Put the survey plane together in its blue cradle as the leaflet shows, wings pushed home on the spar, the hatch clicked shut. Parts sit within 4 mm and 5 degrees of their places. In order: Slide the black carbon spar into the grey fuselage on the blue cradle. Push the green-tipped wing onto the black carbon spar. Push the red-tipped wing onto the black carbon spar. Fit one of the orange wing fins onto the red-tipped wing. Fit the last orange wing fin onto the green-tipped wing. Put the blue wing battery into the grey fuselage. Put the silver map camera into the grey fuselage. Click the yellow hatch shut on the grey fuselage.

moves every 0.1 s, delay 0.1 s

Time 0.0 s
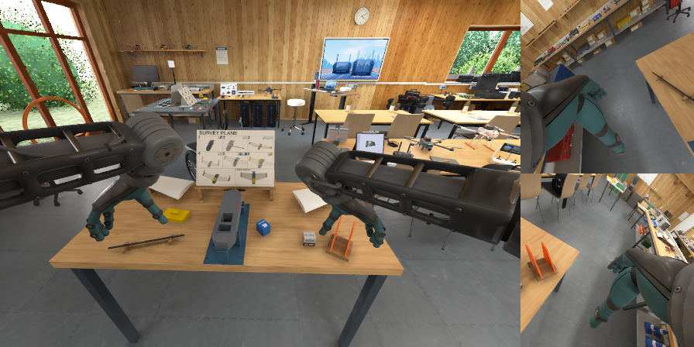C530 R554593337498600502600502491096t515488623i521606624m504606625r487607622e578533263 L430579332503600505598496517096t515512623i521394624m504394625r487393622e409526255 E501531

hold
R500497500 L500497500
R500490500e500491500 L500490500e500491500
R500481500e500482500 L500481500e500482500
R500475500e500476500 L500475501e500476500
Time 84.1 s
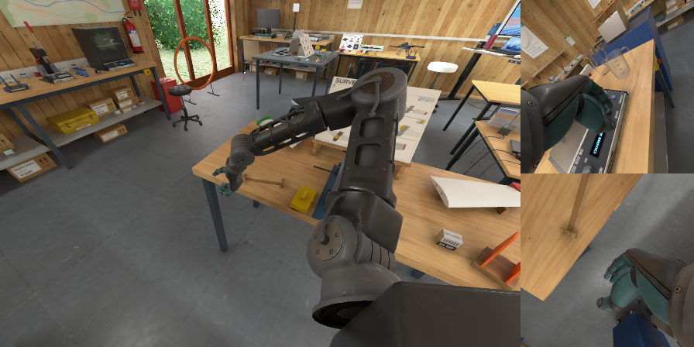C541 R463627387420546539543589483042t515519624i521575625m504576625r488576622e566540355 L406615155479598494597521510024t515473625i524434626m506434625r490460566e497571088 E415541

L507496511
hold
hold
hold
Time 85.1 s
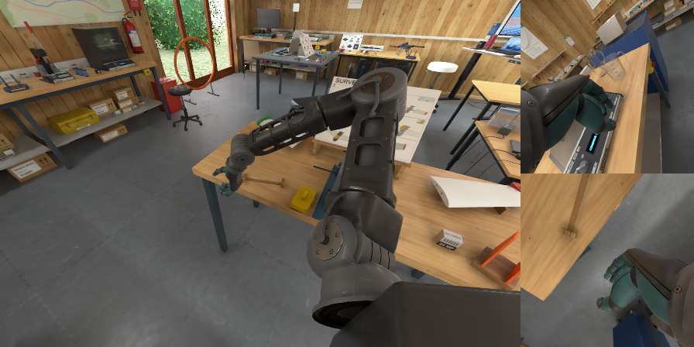C541 R463627387420546539543589483042t515519624i521575625m504576625r488576622e566540355 L409613161480598494597521510024t515473625i524434626m506434625r490460566e494570089 E415541

Lt500501500i500498500
Lt500509501i500488502m500494501r500501505
Lt500523502i499476502m499481503r500499525
Lt500533500i498467499m498471502r498473550
Lt501530497i497476497m498469499r497446549
Li498485496m498478497r497437527
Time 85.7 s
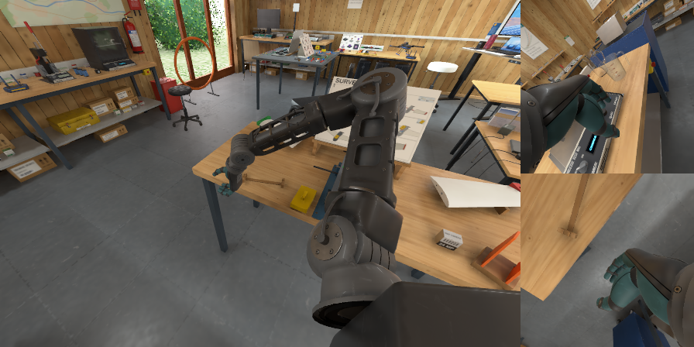C541 R463627387420546538543589483042t515519624i521575625m504576625r488576622e566540355 L409613161480598494597521510067t515494627i523409628m506415628r489458595e494570089 E415541

Lt500508498r500463506
Lr501483498
Lm500499500r501493499
R496498500501499500500 L500500501499501500500t500488501i500509500m500512500r500509499
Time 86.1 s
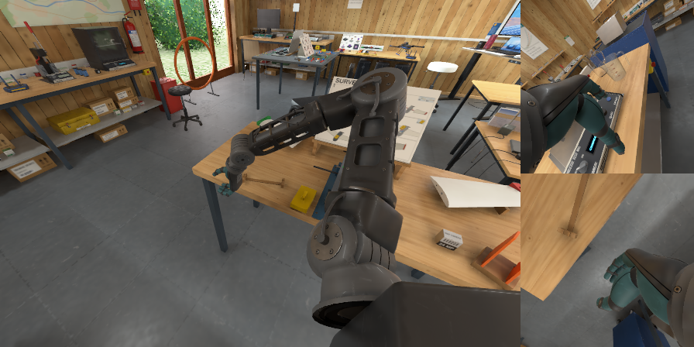C541 R463627387420546538543589483042t515519624i521575625m504576625r488576622e566540355 L409613161480598494597521510096t515512623i521399626m504394625r487398622e494570089 E415541

R489494501502498501500 L500500502497504500500t500489501r500511500
R476488502505497502500 L499501503493508499500t500486501i500509500m500512500r500510499
R462480503508494502500 L499502505489513497500t500488500i500508499m500512500r500511500
R449473505510493503500 L499503507486517496500t500487500i500509499m500512500r500512500
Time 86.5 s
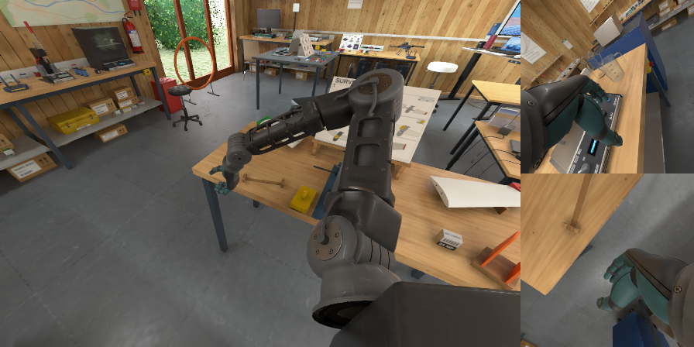C541 R459624387419544538542590487042t515519624i521576625m504576625r488576622e564542356 L409613162480597491598521504078t515500624i521408626m504406625r488406622e494570089 E415541

R443468506511492504500 L499503509484519497500t500488500i500510500m500512500r500512500
R442465507510494506500 L500503509484520497500t500499500i501500500m500501500r500505500
R443463508510496508500 L500503509483521496500t500495500i500503500m500501500r500504500
R456465514508501509500 L500503509483521496500t500498500i500505500m500505500r500504500e489492507
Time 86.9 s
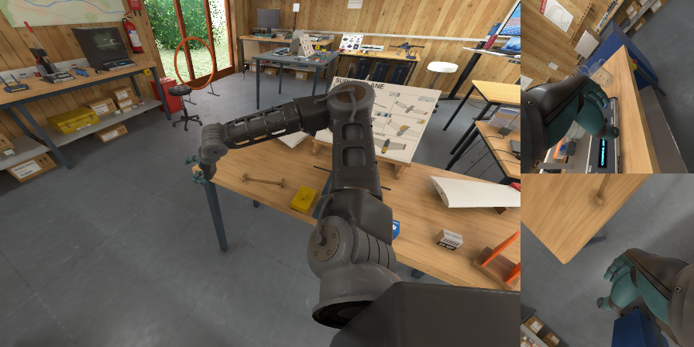C541 R437612389413535535538592504042t515519624i521576625m504576625r488576622e553550363 L409614164480595475596514475054t515487625i521418626m504419625r488420622e490569091 E415541

R476471524506507509500 L500504509483521496500t500497500i500505500m500505500r500503500e490491506
R504483532503512507500 L501504508483521497500t500501500i500501500m500501500
R528498533500515504500 L501504508483521497500t500493499i500503499m500501499
R543507533498515503500 L501504508484521498500t500497500i500502500m500502500
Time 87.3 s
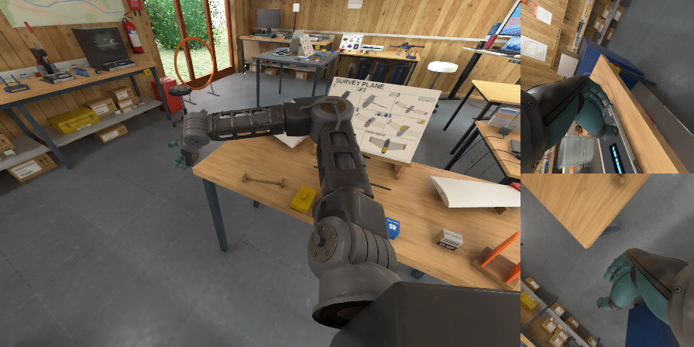C541 R426600398413522544528595509042t515519624i521576625m504576625r488576622e547558366 L409615167475588460584500446049t515485625i521421625m504422625r488423622e486566094 E415541

R548511532497515502500 L501504508484522498500t500494500i500504500m500503500
R548511532497515501500 L502504508484522498500t500501500i500499500m500499500
R548511532497516501500 L501503508484522499500i501500500m500501500
R547511532497516501500 L501503508484522499500i500499500m500501500
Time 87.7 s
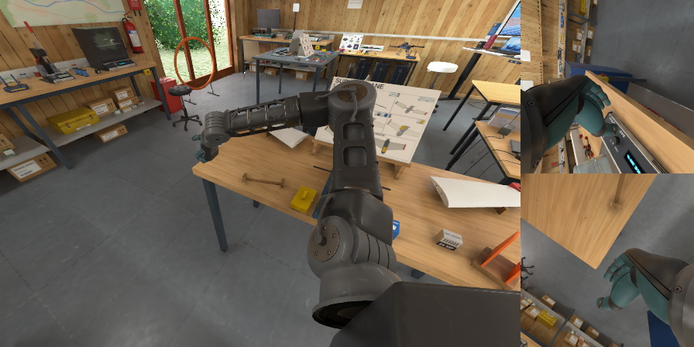C541 R445603412423521561526596500042t515519624i521576625m504576625r488576622e556547361 L409616170463578450564482426041t515480624i521424625m504423625r488423622e483565096 E415541

R547511532497515501500 L501504507485522499500m500501500e495493505
R547511532497515501500 L501504507485522499500
R547511533497515501500e512496494 L501504507485522500500
R547511532497515501500e511499495 L502505507485523500500
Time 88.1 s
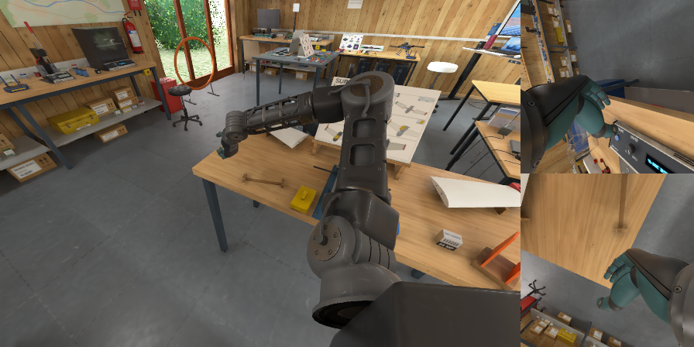C541 R464608426438522575523597490042t515519624i521576625m504576625r488576622e562542357 L409618173448567448539464415044t515482624i521423625m504424625r488423622e481563097 E415541

R547510533497515501500 L502504506485523500500
R547510532497516501500 L501504506485523500500
R546510533497516501500 L501504506485523501500
R546511533497515501500 L501504506486523501500
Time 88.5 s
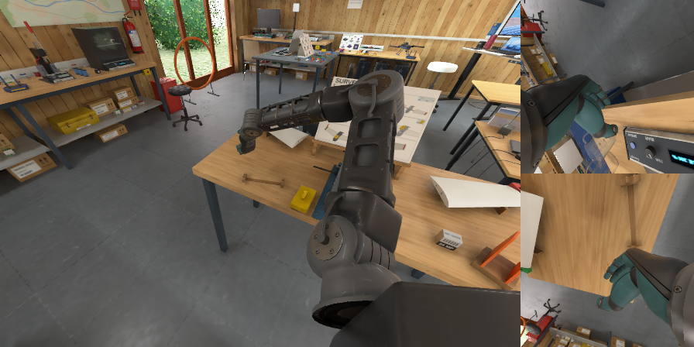C541 R484612439454525585519597482042t515519624i521576625m504576625r488576622e566542356 L409619176432556454512446417044t515482624i521423625m504424625r488423622e480562099 E415541

R546511533497515501500 L501504505486523502500
R546511533497515501500 L501504505486523502500
R546510533497516502500 L501504505487524502500e502495500
R546510533497516502500 L501503505487524502500e502495500
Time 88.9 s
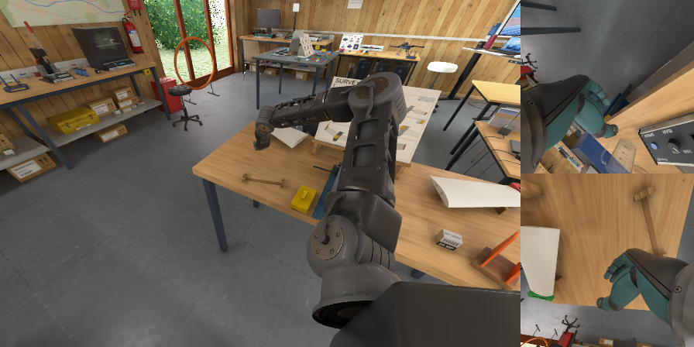C541 R504617453473528592512596474042t515519624i521576625m504576625r488576622e566543356 L409620179417547468488431429044t515482624i521423625m504424625r488423622e479562099 E415541

R546510533497515501500 L500503505487523502500
R544514532497514501500 L500504505487523503500
R542520531498514501500 L500503505487524503500
R535531524498512500500 L500503504487524504500
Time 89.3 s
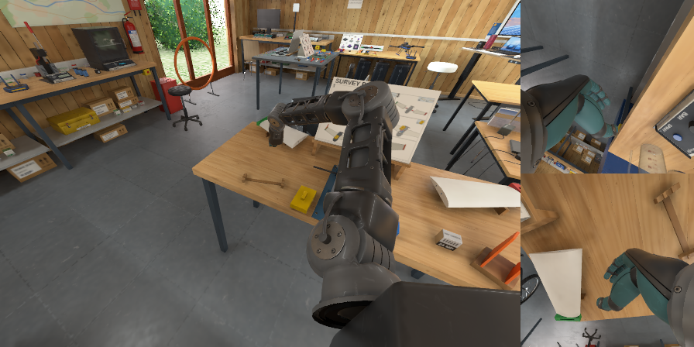C541 R523622467492532594504595468042t515519624i521576625m504576625r488576622e565549359 L408621182409540489470419450044t515482624i521423625m504424625r488423622e480561098 E415541

R524541516499508500500 L499503504488524504500
R512541508499504500500 L499503504488524504500
R504533503 L499503504488524504500
R501520501 L499503504488524505500
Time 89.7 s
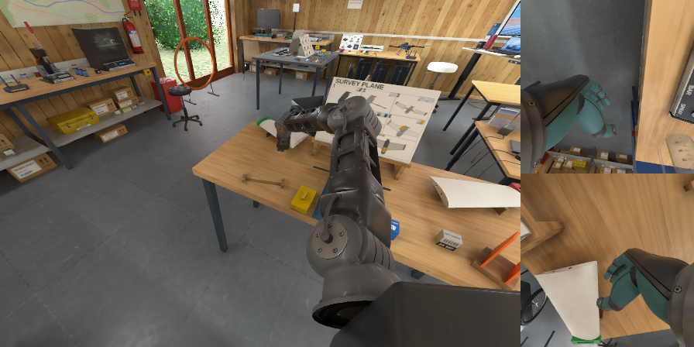C541 R534636474503534594499594466042t515519624i521576625m504576625r488576622e560559364 L408622184407535514463410477044t515482624i521423625m504424625r488423622e481561097 E415541

L499503504489524505500e503506498
L498503505489524505500
L498503504490523504500
L498502504491518503500
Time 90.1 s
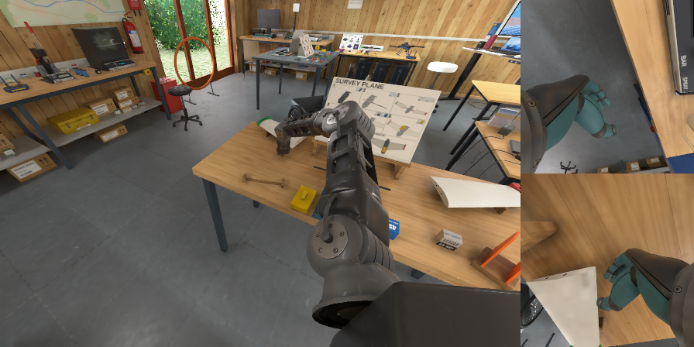C541 R534641474503534594499594466042t515519624i521576625m504576625r488576622e558561365 L408624187414533539466406504044t515482624i521423625m504424625r488423622e482562096 E415541

L499501502494512503500
L500500502497507502500
hold
L500500500499501500500
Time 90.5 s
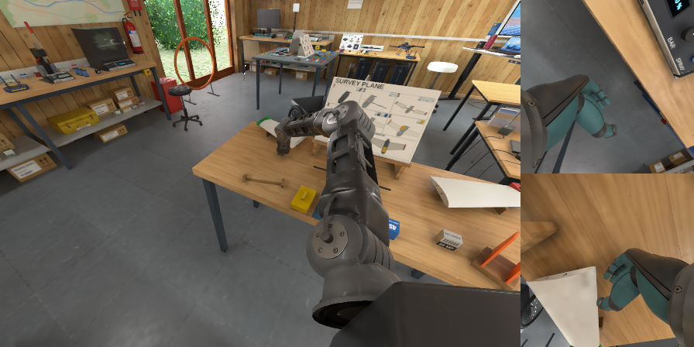C541 R534641474503534594499594466042t515519624i521576625m504576625r488576622e559561365 L408624189422534552472406518044t515482624i521423625m504424625r488423622e483562096 E415541

hold
L500500500500500500500
R501500500 L500500500
R506501503500500501500
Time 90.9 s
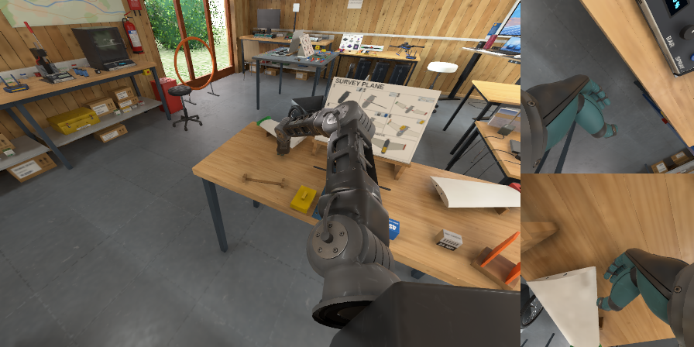C541 R534641474503534594499594466042t515519624i521576625m504576625r488576622e559561365 L408624189422534553472406519044t515482624i521423625m504424625r488423622e483562096 E415541

R511501507
R516502510500501501500
R518502512500501501500
R518503512500500501500
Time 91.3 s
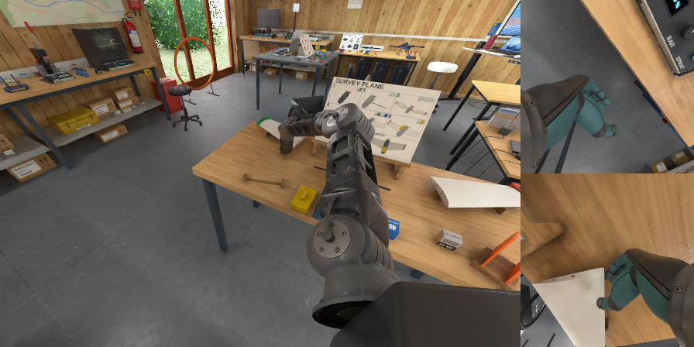C541 R539642477504534594498594466042t515519624i521576625m504576625r488576622e559563365 L408624189422534553472406519044t515482624i521423625m504424625r488423622e483562096 E415541

R517503511
R515503510
R513502509
R507501505
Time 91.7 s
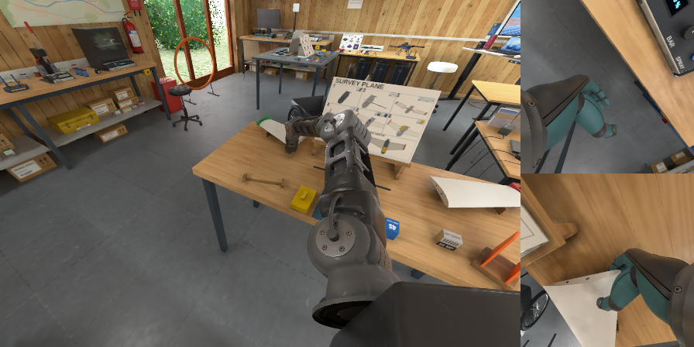C541 R546643482503534594497594466042t515519624i521576625m504576625r488576622e559567366 L408624189422534553472406519044t515482624i521423625m504424625r488423622e483562096 E415541

R503500502
hold
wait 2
Rt500505500i500496500m500495500r500495500
hold
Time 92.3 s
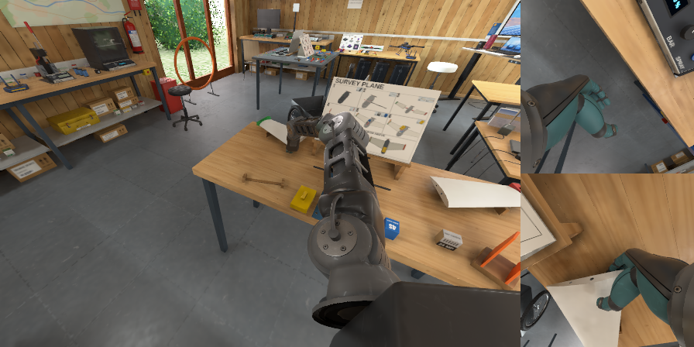C541 R547643483503534594497594466042t515519624i521575625m504576625r488576622e558569366 L408624189422534553472406519044t515482624i521423625m504424625r488423622e483562096 E415541

Rt500505500i500496500m500495500r500495500
Rt500504500i500496500m500495500r500495500
Rt500504500i500496500m500495500r500494500
Rt500504500i500496500m500495500r500494500
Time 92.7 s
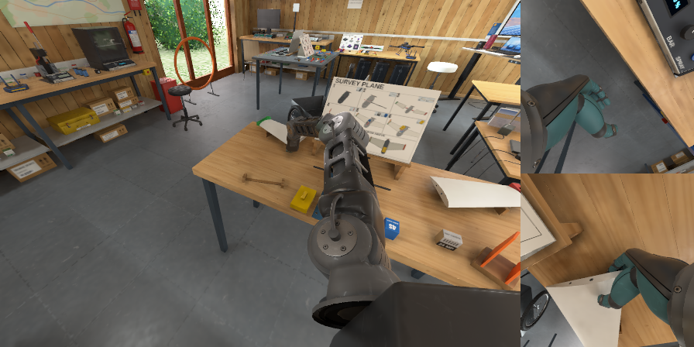C541 R547643483503534594497594466030t515525624i521570625m504569625r488569622e558569366 L408624189422534553472406519044t515482624i521423625m504424625r488423622e483562096 E415541

Rt500504500i500496500m500495500r500494500
Rt500501500i500496500m500495500r500500499
Rt500499500i500496500m500500499
Ri500496500m500501499
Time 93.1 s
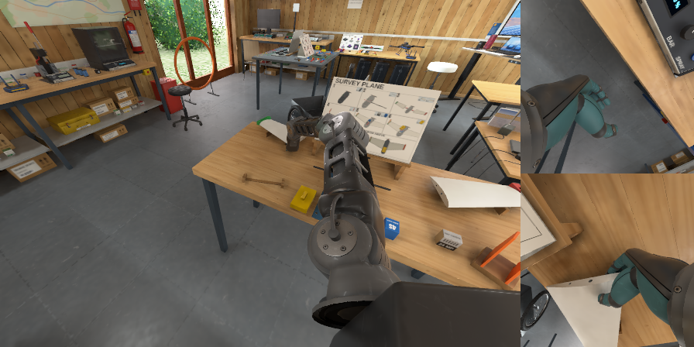C541 R547643483503534594497594466024t515526625i521565625m504564626r488565622e558569366 L408624189422534553472406519044t515482624i521423625m504424625r488423622e483562096 E415541

Rt500508498i500498499m500497499
Rt502522494i500492497m500493498r500499500
Rt503532488i499486495m500490497r500497499
Rt504533487i499482494m500489496
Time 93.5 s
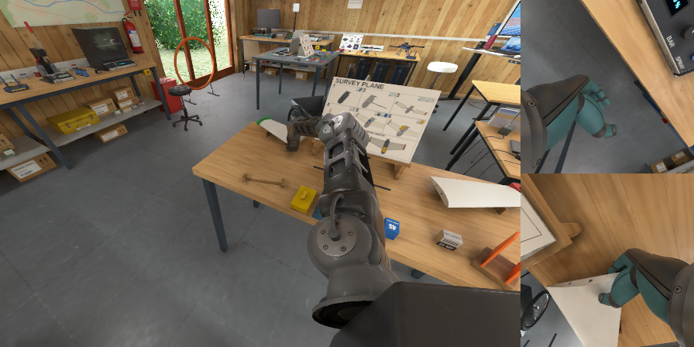C541 R547643483503534594497594466021t515528624i521564625m504564625r488566621e558569366 L408624189422534553472406519044t515482624i521423625m504424625r488423622e483562096 E415541

Ri499482493r500497499
Rm501488495
Rt504531487
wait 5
R500497500
R500492500
R500486500
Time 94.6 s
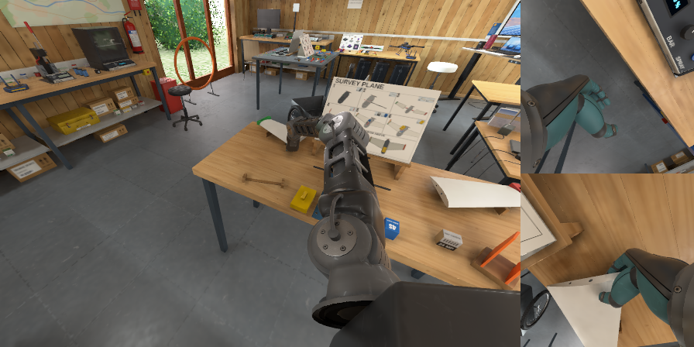C541 R547643483503534594497594466019t515530624i520564625m504564625r487565621e558568366 L408624189422534553472406519044t515482624i521423625m504424625r488423622e483562096 E415541

R500482500
R500479500
R500478500
R500477500
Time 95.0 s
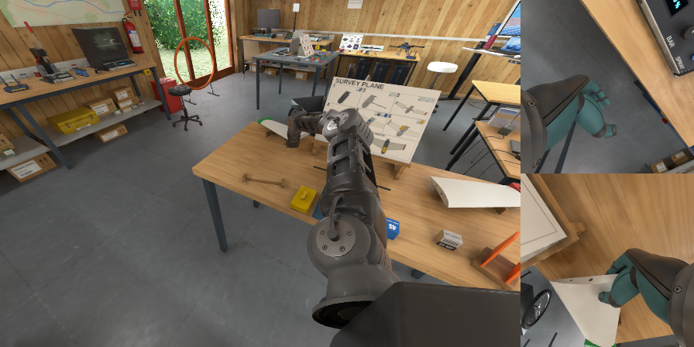C541 R547636482503535594497594466019t516529624i520563624m504563624r487563620e560565365 L408624189422534553472406519044t515482624i521423625m504424625r488423622e483562096 E415541

R499478500
R500479501
R500483501
R500488500
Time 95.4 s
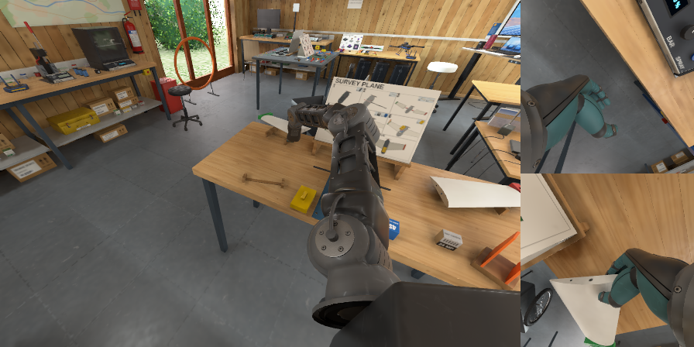C541 R547628482503535594497594465019t516529624i520563624m504562624r487563620e562562364 L408624189422534553472406519044t515482624i521423625m504424625r488423622e483562096 E415541

R500495500501500500500
Rt502532487i500484495
hold
hold
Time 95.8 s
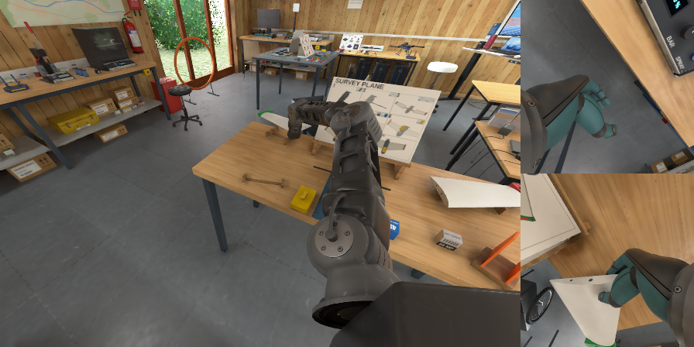C541 R547625482503534594497594466019t516529624i521563624m504562624r487563620e563561363 L408624189422534553472406519044t515482624i521423625m504424625r488423622e483562096 E415541

hold
hold
R499500500
hold
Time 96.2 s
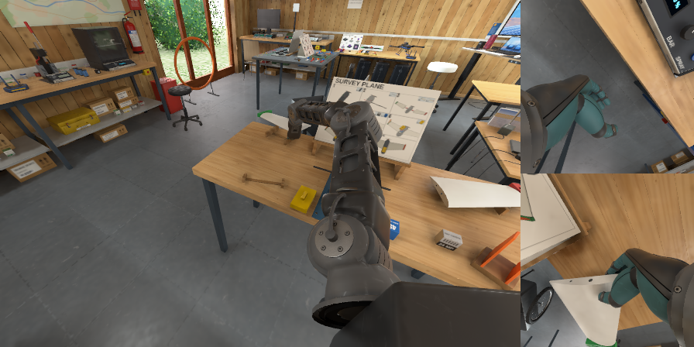C541 R547625482503534594497594466019t516529624i521563625m504563624r487563620e563561363 L408624189422534553472406519044t515482624i521423625m504424625r488423622e483562096 E415541

hold
hold
R492499498500498500500
R483497494499496500500
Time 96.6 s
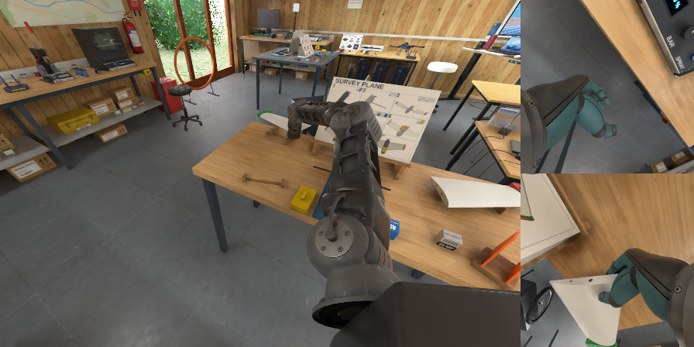C541 R547625482503534594497594466019t516529624i521563625m504563624r487563620e563561363 L408624189422534553472406519044t515482624i521423625m504424625r488423622e483562096 E415541

R468495489497493499500
R457493485496490498500
R449492482495488498500
R448492481495488498500
